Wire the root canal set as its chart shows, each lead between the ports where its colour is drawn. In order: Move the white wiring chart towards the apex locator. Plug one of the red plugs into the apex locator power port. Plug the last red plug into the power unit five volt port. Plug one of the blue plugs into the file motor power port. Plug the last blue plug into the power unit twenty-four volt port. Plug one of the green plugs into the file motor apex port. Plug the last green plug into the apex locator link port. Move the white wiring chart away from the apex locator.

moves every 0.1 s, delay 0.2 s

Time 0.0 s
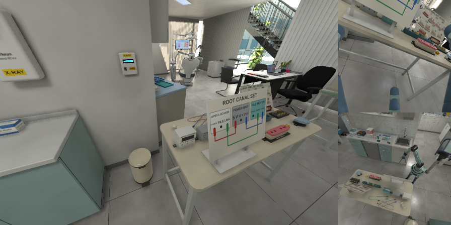C532 R645604258479507597598499522142t500418647i571541647m429541647e611531220

hold
R500497500
R500490500e499491499
R500482500e500483499
R500477501e499478499
R500475501e497477499
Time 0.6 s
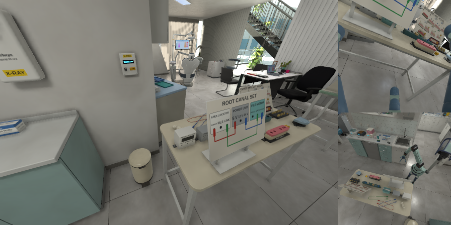C532 R645603258479507597598499521142t500418647i571541647m429541647e611531221

R500476500e498478499
R500480500e500480498
R500486500e504482497
Re505490497
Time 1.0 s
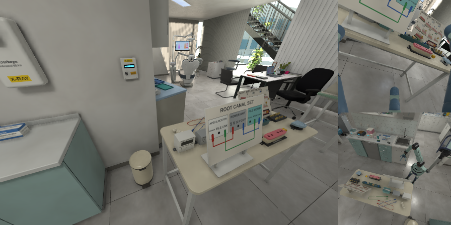C532 R645602259479507597598499521142t500418647i571541647m429541647e610530221

hold
R500500499
hold
hold
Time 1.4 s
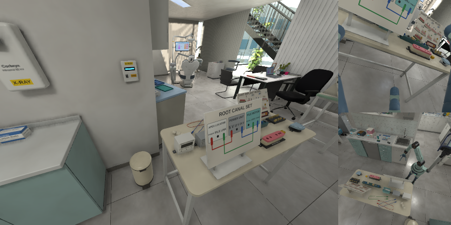C532 R645605259479507597598499521142t500418647i571541647m429541647e611530220

hold
hold
hold
hold
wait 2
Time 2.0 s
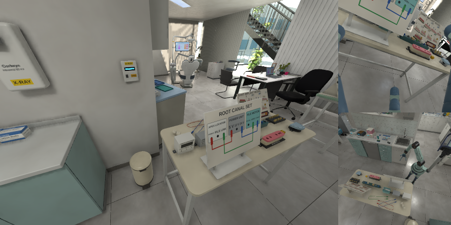C532 R645604259479507597598499521142t500418647i571541647m429541647e611530220

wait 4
B500499501
B500497502
B501495504
B501493506
B501492508
B502490510
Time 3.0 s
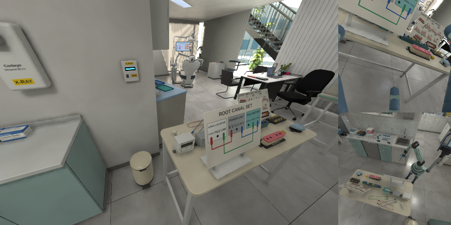C532 R645604259479507597598499521142t500418647i571541647m429541647e611530220

B502488512
B502486513
B503484515
B503482516
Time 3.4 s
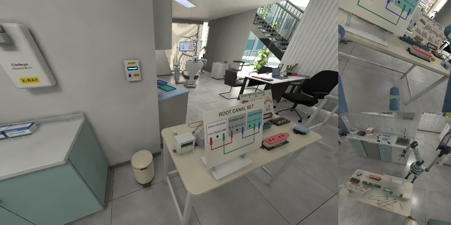C532 R645604259479507597598499521142t500418647i571541647m429541647e610530220

B503480518
B503479519
B504477521
B504475523
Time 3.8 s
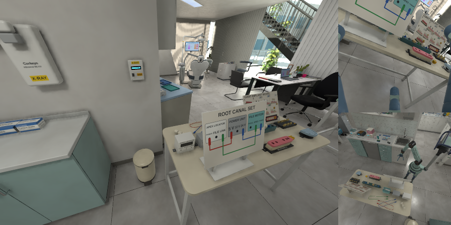C532 R645604259479507597598499521142t500418647i571541647m429541647e610530220

B504474524
B505473525
B505472527
B505470528
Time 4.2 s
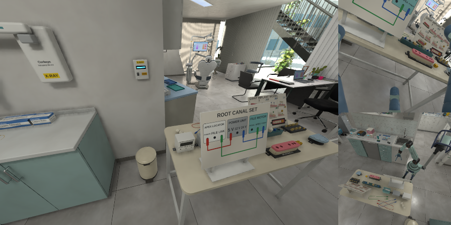C532 R645604259479507597598499521142t500418647i571541647m429541647e609530219

B505469529
B506467530
B506466531
B506465532
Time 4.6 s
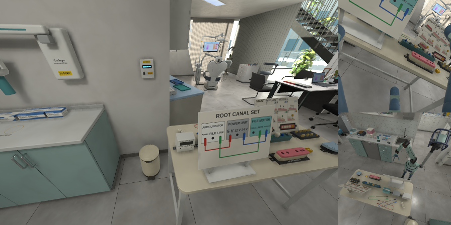C532 R645604259479507597598499521142t500418647i571541647m429541647e609530219

B506464533
B507463534
B507462535
B507462536
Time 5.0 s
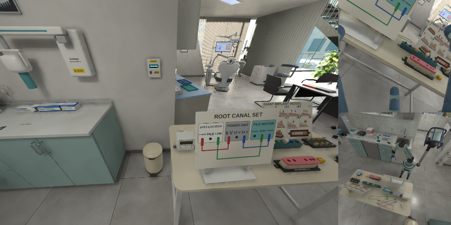C532 R645604259479507597598499521142t500418647i571541647m429541647e609530219

B507462536
B507461537
B507461536
B507460537
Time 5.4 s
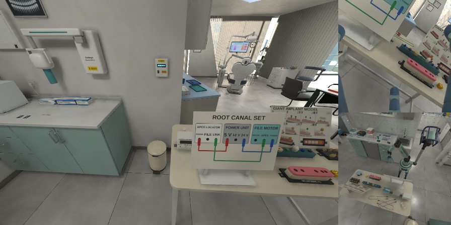C532 R645604259479507597598499521142t500418647i571541647m429541647e609530219

B507459537
B508459538
B508459538
B507460537
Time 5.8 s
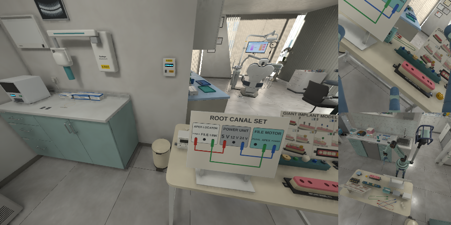C532 R645604259479507597598499521142t500418647i571541647m429541647e609530219

B507460537
B507460537
B507460538
B507460537
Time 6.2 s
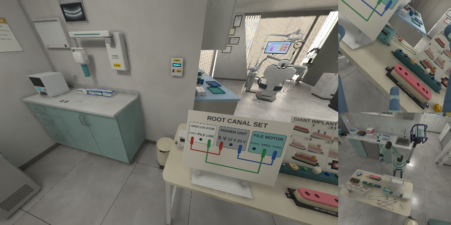C532 R645604259479507597598499521142t500418647i571541647m429541647e609530219

B507460536
B507462535
B507462535
B507463535
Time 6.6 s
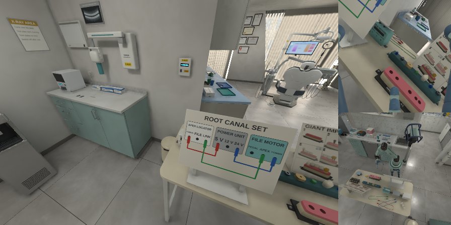C532 R645604259479507597598499521142t500418647i571541647m429541647e609530219

B507464534
B506465533
B506465532
B506466531
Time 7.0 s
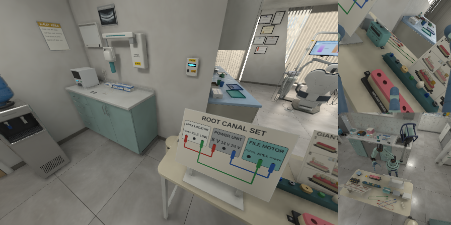C532 R645604259479507597598499521142t500418647i571541647m429541647e609530219

B506468530
B505469529
B505470528
B505472526
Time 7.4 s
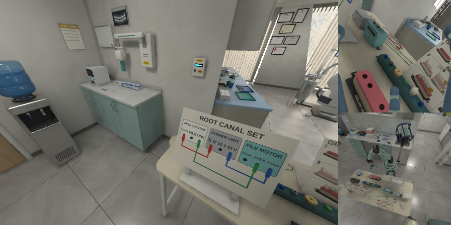C532 R645604259479507597598499521142t500418647i571541647m429541647e609530219

B504473525
B504474524
B504476522
B504478520
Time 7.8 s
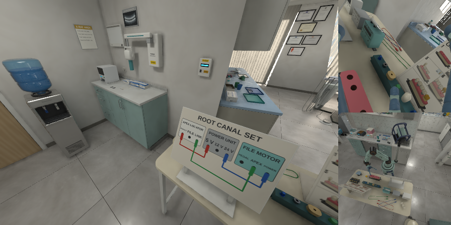C532 R645604259479507597598499521142t500418647i571541647m429541647e609530219

B503479519
B503481518
B503483516
B503485514
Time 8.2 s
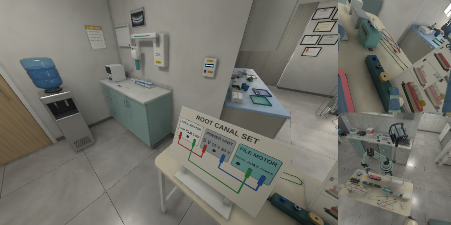C532 R645604259479507597598499521142t500418647i571541647m429541647e610530219

B502486512
B502488511
B501490509
B501492507
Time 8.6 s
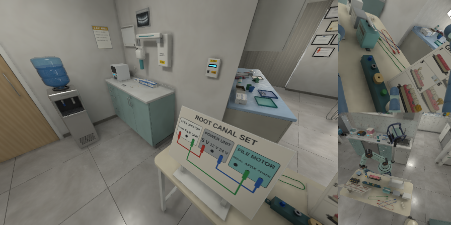C532 R645604259479507597598499521142t500418647i571541647m429541647e610530220

B501494506
B501496504
hold
hold
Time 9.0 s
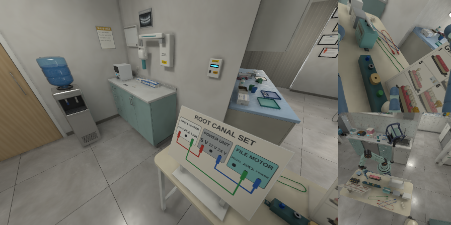C532 R645604259479507597598499521142t500418647i571541647m429541647e611530220

hold
R498494507497495500500t500512500i490494500m510494500
R496487515494490500500
R492480523490486501500t500510499i491495499m509495499
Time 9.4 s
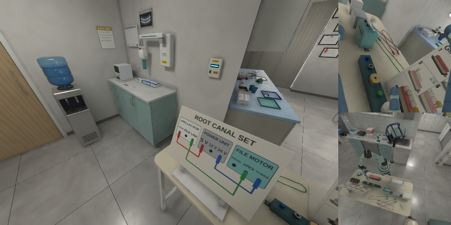C532 R645604259478507597598499522142t500419647i570541647m430540647e611530220

R489476528487483501500t500507499i491495499m509495499
R485471532484480499500t500506500i490495500m510495500
R482468536482479498500t500505500i490494500m510494500
R480467537481481497500t500506500i489494500m511494500
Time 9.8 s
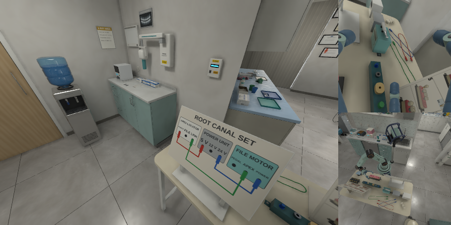C532 R640595269456523587590506543115t500434646i556532646m444532646e604526228

R478468536481484496500t500507500i490494500m510494500
R477469534481487495500t500508500i490494500m510494500
R476470532482489494500t500509500i490494495m510494495
R475471530484490493500t500509500i490494492m510494492
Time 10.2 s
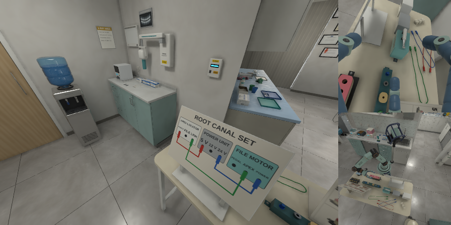C532 R630582285438548562576517563090t500441647i544525647m456525647e590520239

R475472529486492493500t500509500i488493487m512493487
R475474527487494492500t500511495i491495490m509495490
R474476526488495492500t500512491i497498494m503498494
R474478525490496492500t500512489i498499498m502499498
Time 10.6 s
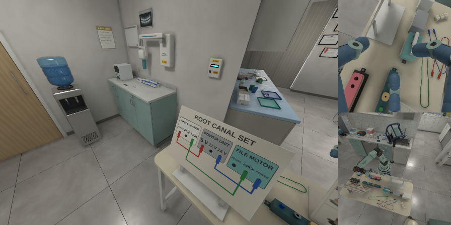C532 R619570297437567539569526568060t500453646i529517636m471517636e578517244

R474480525492497492500t500511494i497498499m503498499
R474481524493498493500t500508501i490494496m510494496
R474483524494499494500t500498501i500500501m500500501
R474486524495499494500t500499496i503502501m497502501
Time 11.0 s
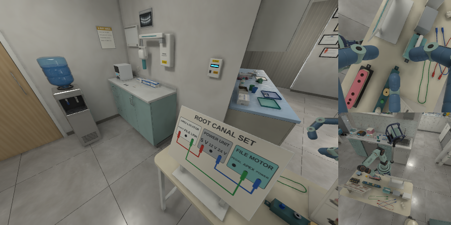C532 R607561308445580524569527567043t500469636i525514632m475514632e570515245

R474488524496499495500t500500495
R473491524497499496500
R473494524497499497500t500501499
R473497524498499498500
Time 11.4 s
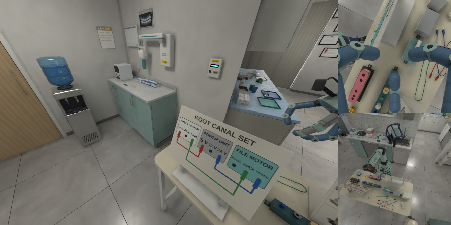C532 R596555318452586517570526566044t500469633i526515632m474515632e566515246

R473500525498499499500
R472504525498499500500
R471507525497499500500
R471510525497499501500
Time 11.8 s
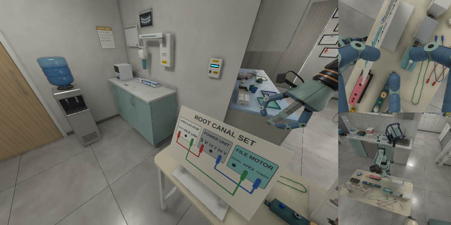C532 R584554328454588512570527567044t500470633i526515632m474515632e565516249

R472512523497499502500
R476512519498499502500
R480511515498499502500
R485509510499499502500
